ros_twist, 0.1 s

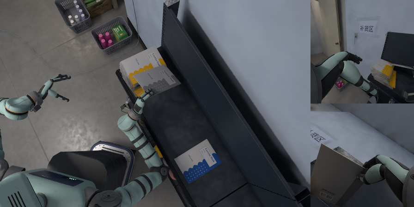R 541 -270 184, 87 -46 -16, 14 -7 99, 0, tips 12 36 103, 18 45 105, 2 46 106. L 438 72 282, 25 -75 -62, -97 -24 -10, 81, tips 13 10 103, 18 -89 104, 3 -89 105. Camera 296 -357 1182, 19 5 -98, 26 -97 0

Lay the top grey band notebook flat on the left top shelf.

right_twist: {linear: {x: -0.138, y: -0.149, z: -0.005}, angular: {x: 0.01, y: 0.05, z: -0.05}}
right_gripper: {position: 0.000}
right_thumb: {thumb_x: 0.000, thumb_y: 0.000, thumb_z: 0.000}
right_index: {index_x: 0.000, index_y: 0.000, index_z: 0.000}
right_middle: {middle_x: 0.000, middle_y: 0.000, middle_z: 0.000}
left_twist: {linear: {x: -0.001, y: -0.005, z: 0.001}, angular: {x: 0.00, y: 0.00, z: 0.00}}
left_gripper: {position: 0.081}
left_thumb: {thumb_x: 0.000, thumb_y: 0.000, thumb_z: 0.000}
left_index: {index_x: 0.000, index_y: 0.000, index_z: 0.000}
left_middle: {middle_x: 0.000, middle_y: 0.000, middle_z: 0.000}
